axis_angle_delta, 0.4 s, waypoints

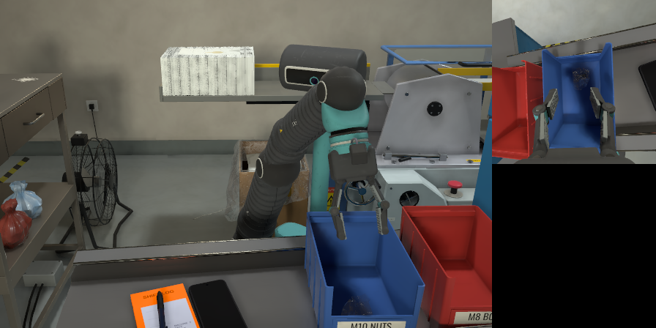R 358 540 163, 22 40 -89, 70 -70 -14, 55. Camera 989 896 576, -66 -65 -39, -70 71 0

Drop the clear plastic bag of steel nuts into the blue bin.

position: 0.0 0.0 0.2; rotation: 1.00 -0.01 0.01 0.6
